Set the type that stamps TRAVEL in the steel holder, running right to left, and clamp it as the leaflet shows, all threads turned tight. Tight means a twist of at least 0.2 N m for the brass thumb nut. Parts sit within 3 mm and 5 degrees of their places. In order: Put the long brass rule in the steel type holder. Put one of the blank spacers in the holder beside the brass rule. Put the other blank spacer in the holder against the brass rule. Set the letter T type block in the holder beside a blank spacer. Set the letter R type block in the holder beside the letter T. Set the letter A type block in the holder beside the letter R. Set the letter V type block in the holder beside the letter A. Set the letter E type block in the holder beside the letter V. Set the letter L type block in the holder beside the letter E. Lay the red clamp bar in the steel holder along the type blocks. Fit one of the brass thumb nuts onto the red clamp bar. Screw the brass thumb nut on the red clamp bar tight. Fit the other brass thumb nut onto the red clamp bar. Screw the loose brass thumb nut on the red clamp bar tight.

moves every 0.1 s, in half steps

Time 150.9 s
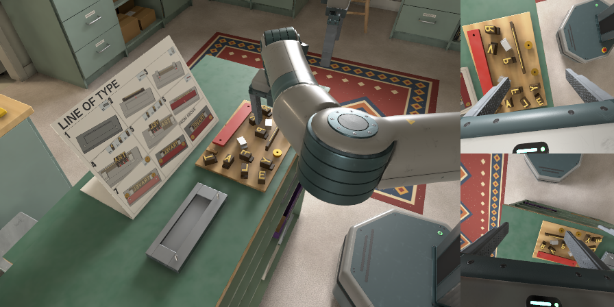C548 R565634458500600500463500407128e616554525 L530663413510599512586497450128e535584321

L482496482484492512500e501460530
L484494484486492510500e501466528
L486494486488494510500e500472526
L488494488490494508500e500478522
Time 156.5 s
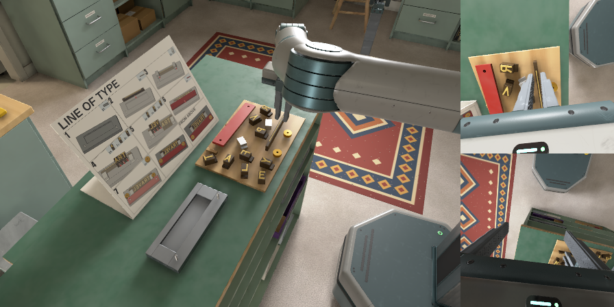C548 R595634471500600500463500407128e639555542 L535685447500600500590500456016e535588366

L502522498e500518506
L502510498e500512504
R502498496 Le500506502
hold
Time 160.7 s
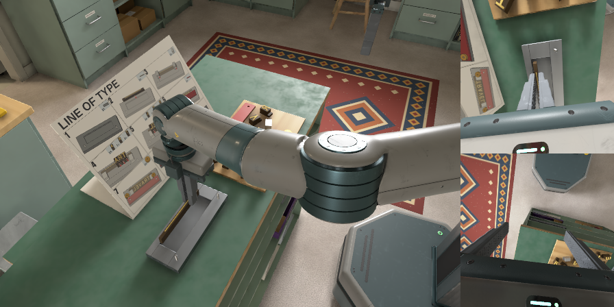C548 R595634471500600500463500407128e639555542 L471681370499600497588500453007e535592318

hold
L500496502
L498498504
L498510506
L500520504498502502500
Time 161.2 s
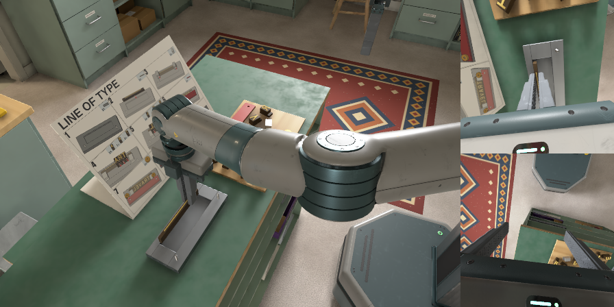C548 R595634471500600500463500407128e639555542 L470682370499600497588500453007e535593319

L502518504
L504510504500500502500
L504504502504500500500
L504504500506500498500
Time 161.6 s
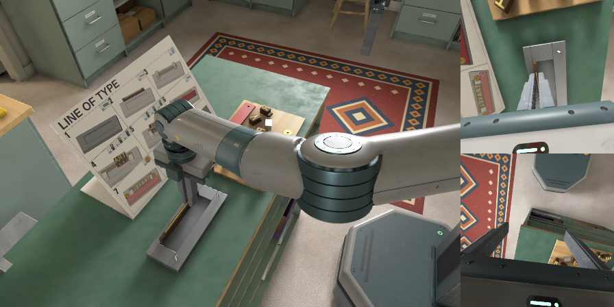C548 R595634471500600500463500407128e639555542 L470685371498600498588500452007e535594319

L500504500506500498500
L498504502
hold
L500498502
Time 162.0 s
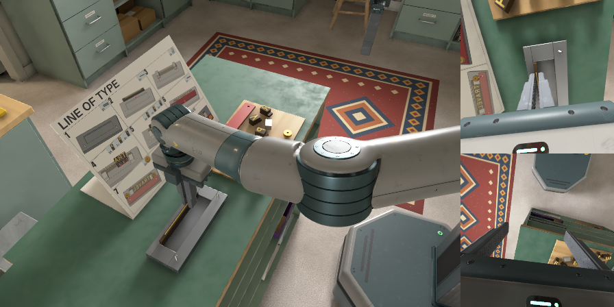C548 R595634471500600500463500407128e639555542 L470686371500600500588500452007e535596319

hold
hold
L500496500500500500510
L502496500500500500508
hold
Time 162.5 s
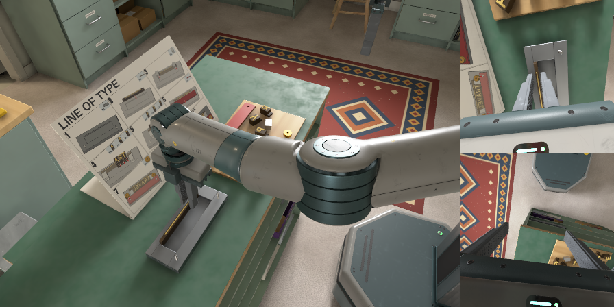C548 R595634471500600500463500407128e639555542 L470686371500600500588500452017e535596320

hold
L502496500
L502478500
L504460502500502500513
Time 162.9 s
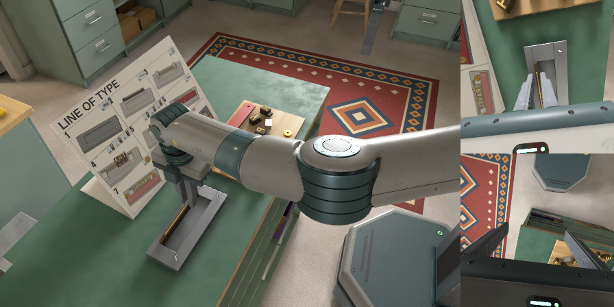C548 R595634471500600500463500407128e639555542 L470685371500600500588500452015e535596319

L512454512500514500500e500472506
L524462526500530500500e500478506
L541478549500554500500e496486516
L557488571500576500500e494494522
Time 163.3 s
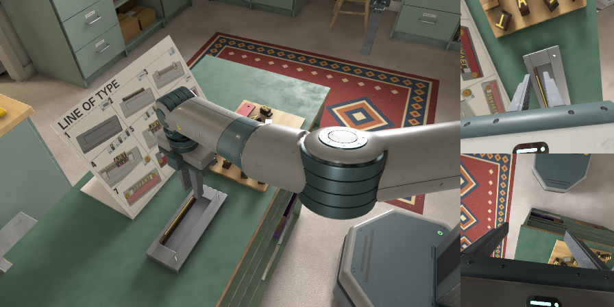C548 R595634471500600500463500407128e639555542 L474679376500600500576500436028e535591319

L576496595500602500500e493498532
L588498612500620500500e491500544
L596498622500632500500e491502552
L600498626500636500500e489500566
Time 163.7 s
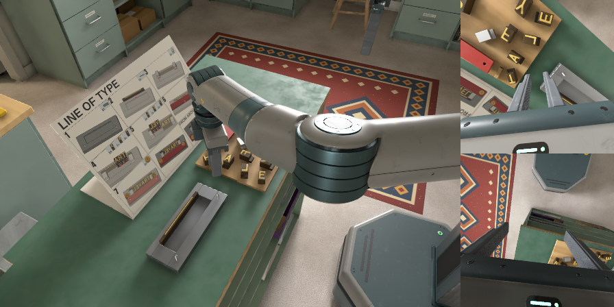C548 R595634471500600500463500407128e639555542 L488679395499600500517500401028e534590324

L602498626500636500500e489504574
L602498626500638498500e491504582
L602498626500638498500e494506588
L600498626500638500500e496508596
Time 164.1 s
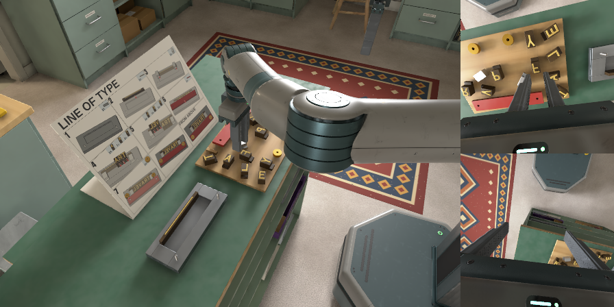C548 R595634471500600500463500407128e639555542 L505679417500600500440500420028e533590336

L600498626500636500500e500510600
L596498622500632500500e504510602
L588500608500620500500e508508596
L574502593500602500500
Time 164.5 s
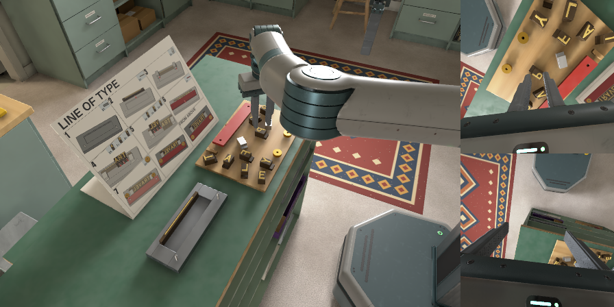C548 R595634471500600500463500407128e639555542 L520679437500600500402500482028e533591353

L555508567500574500500
L537512543502550500500
L520512520502526500500
hold
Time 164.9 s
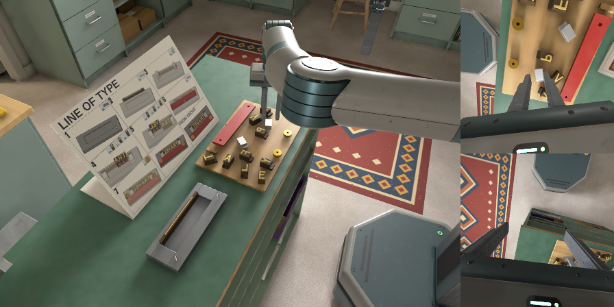C548 R595634471500600500463500407128e640556542 L526681444500600500401500510028e534593362

hold
hold
L500498498500500500500
hold
hold
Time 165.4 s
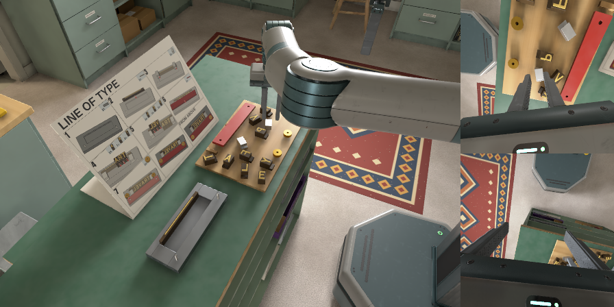C548 R595634471500600500463500407128e640556542 L526681445500600500401500512028e534593362

hold
L502498498
hold
L502500496
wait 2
L496510498
L492522500
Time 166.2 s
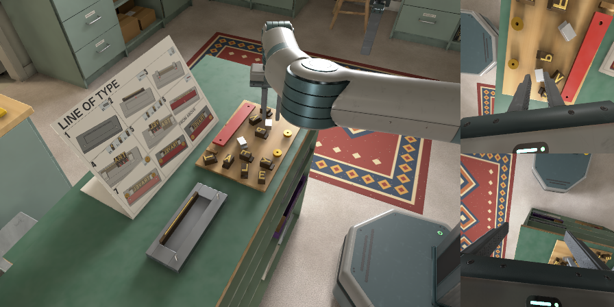C548 R595634471500600500463500407128e640556542 L527681444500600500401500512028e534594362

L492532500
L496534500
L500522498
hold
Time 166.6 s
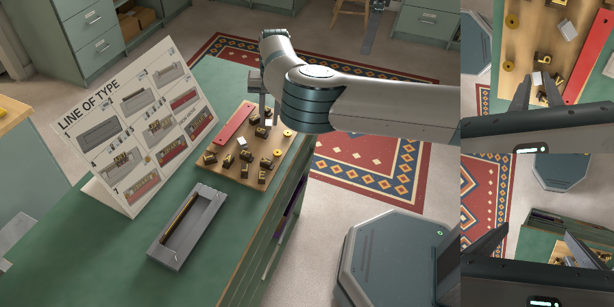C548 R595634471500600500463500407128e640556542 L525687445500600500401500512028e534597363

hold
hold
L500500498500502500472
hold
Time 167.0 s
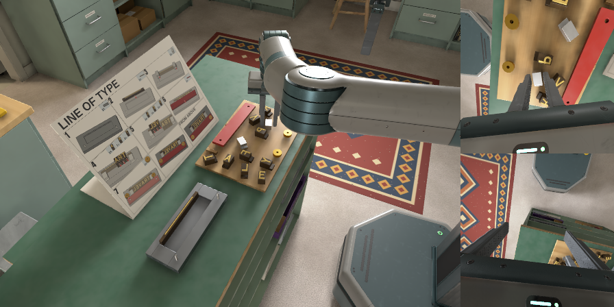C548 R595634471500600500463500407128e640556542 L525687444500600500401500512019e534598362

hold
hold
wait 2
L502478498
L500458496
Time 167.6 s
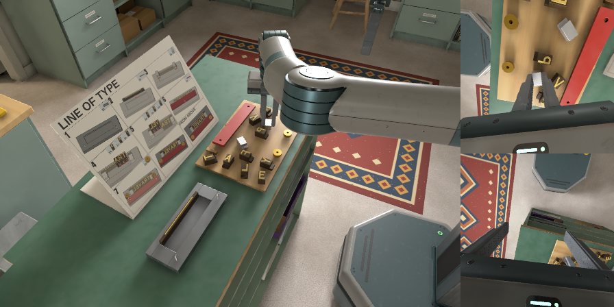C548 R595634471500600500463500407128e640556542 L525687444500600500401500513019e534598363

L496438490500506500500
L490434478500514500500
L475450456500532500500e495472464
L461470435500548500500e493486444
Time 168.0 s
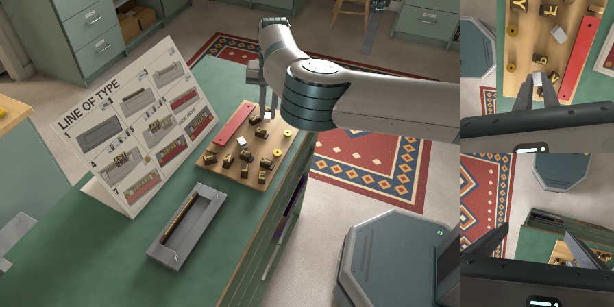C548 R595634471500600500463500407128e640556542 L524678443500600500402500517019e534592359

L442488409500568498500e493496422
L428496391500582498500e494506406
L420498377500594500500e496508400
L418498373500598500500e500512400
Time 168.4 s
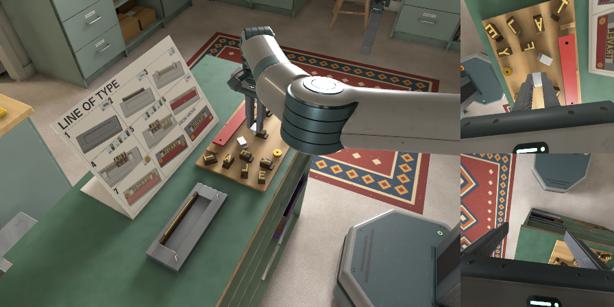C548 R595634471500600500463500407128e640556542 L512676425500600500420500560019e532592344

L418498371500600502500e502508408
L418498371500600502500
L418498371500600502500
L418498373500600500500
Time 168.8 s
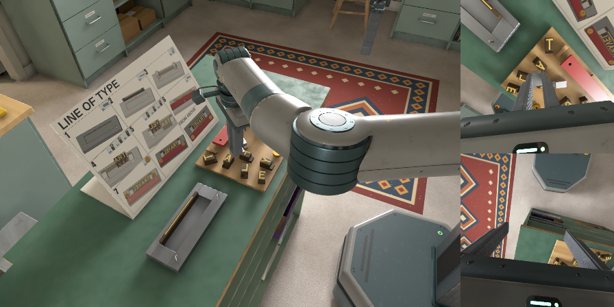C548 R595634471500600500463500407128e640556542 L498676404500600501467500594019e533593327

L418498373498600500500e513510436
L420500377498598502500e511512446
L428502387500588502500e509512456
L438504403500576502500e505512470
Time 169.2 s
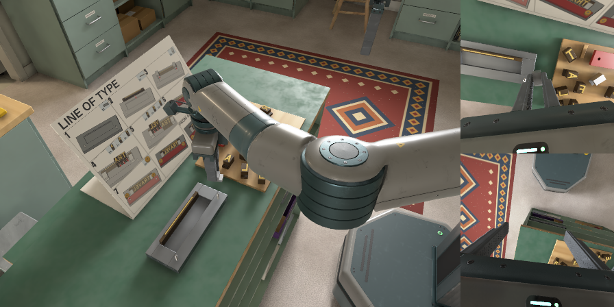C548 R595634471500600500463500407128e640556542 L484676383500600500522500597019e535595316

L457514431500556502500
L471520457500536502500
L488518480
L496510492
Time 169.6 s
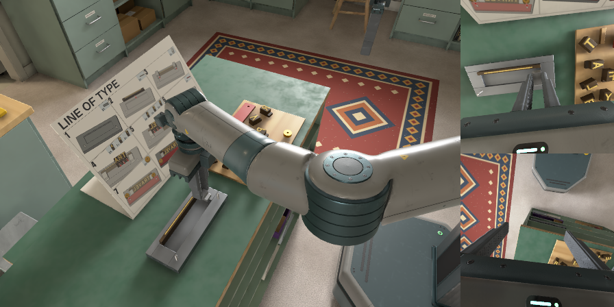C548 R595634471500600500463500407128e640556542 L477679374500600501547499588019e536597313

hold
hold
L504498500500502500500
hold
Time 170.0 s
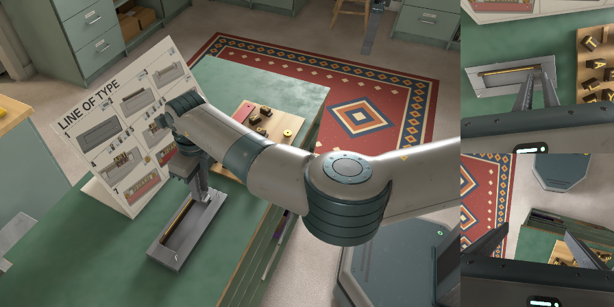C548 R595634471500600500463500407128e640556542 L477680373500600500548500588019e536598313

hold
L502496500
L502502500
L502514502
L500522504
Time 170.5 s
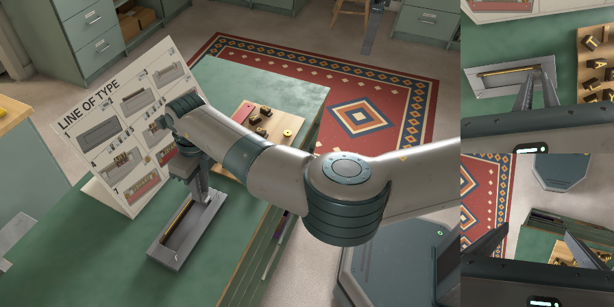C548 R595634471500600500463500407128e640556542 L477681374500600500548500588019e536598313

L498520504
L498514504
L502510502
L502510500
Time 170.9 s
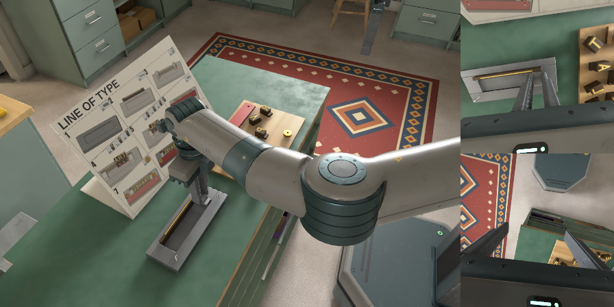C548 R595634471500600500463500407128e640556542 L477684374500600500548500588019e536600314

L502510500
L502510500
L504506502
L504500504
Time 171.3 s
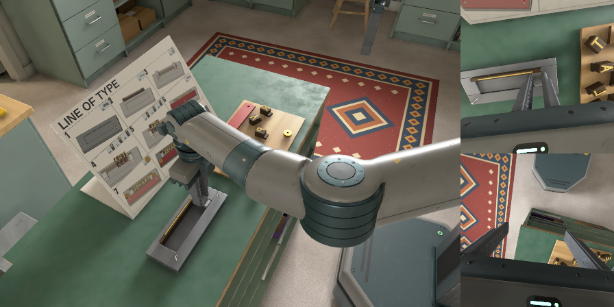C548 R595634471500600500463500407128e640556542 L477686374500600500548500588019e536601314

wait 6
L502498502
hold
hold
L502498502500500500510
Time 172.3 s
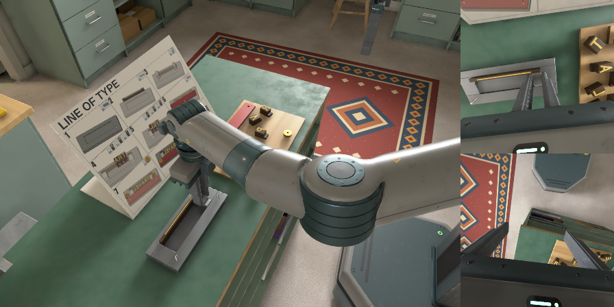C548 R595634471500600500463500407128e640556542 L477686375500600500548500588019e536601315

L502496502500500500507
hold
hold
L504486500
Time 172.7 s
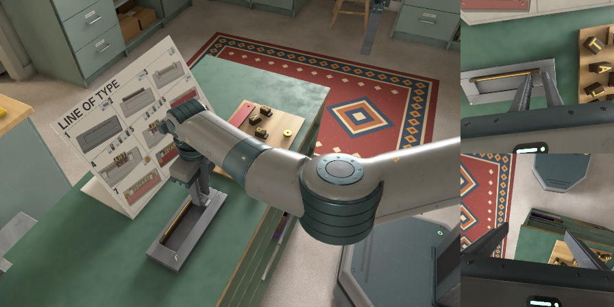C548 R595634471500600500463500407128e640556542 L477686375500600500548500588026e536601315

L504468500
L506454506500490502500
L510456516500476502503e498476512
L521470532500454500500e494482520
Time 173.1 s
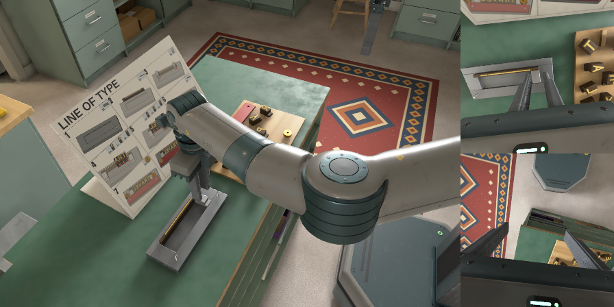C548 R595634471500600500463500407128e640556542 L477680376500600500543500590029e536598314

L531484551500426500500e493488530
L541492567500404500500e491492538
L545496579500390500500e489494548
L547498581500384500500e489494552
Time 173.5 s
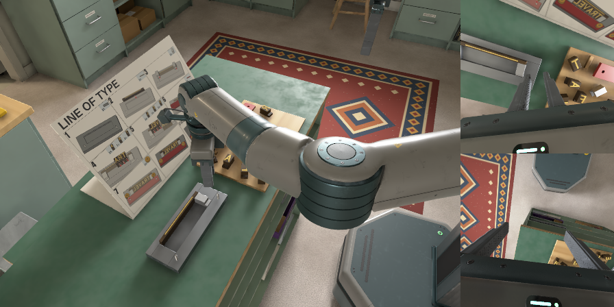C548 R595634471500600500463500407128e640556542 L483679386500600500496500600029e535596319

L550498583500380500500e489496556
L550498583500380500500e491496556
L550498583500380500500e491498560
L548498583500380500500e493496562
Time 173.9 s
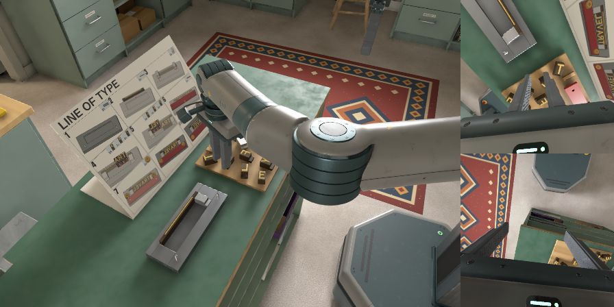C548 R595634471500600500463500407128e640556542 L491679400499600500432500574029e533594328

L550498583502378500500e493494564
L552498585502378500500
L549498583502380500500
L547498579502384500500
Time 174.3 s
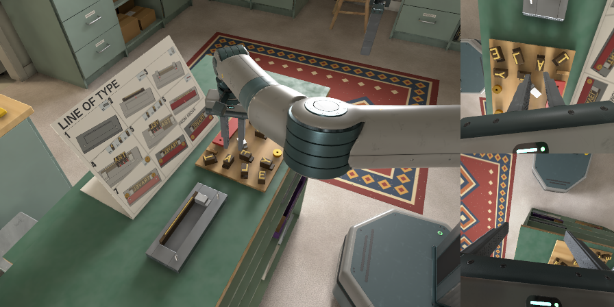C548 R595634471500600500463500407128e640556542 L499679414499600500401499512029e532593338

L539504567500400500500e499502564
L531512549500426500500e501502548
L519514530500454500500
L510510514
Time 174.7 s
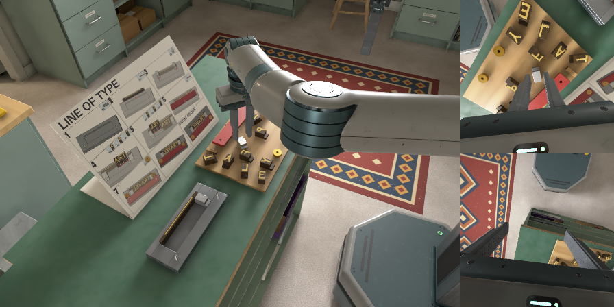C548 R595634471500600500463500407128e640556542 L505680424499600499407499464029e532593346

hold
L502500498502498500500
L502498498
hold
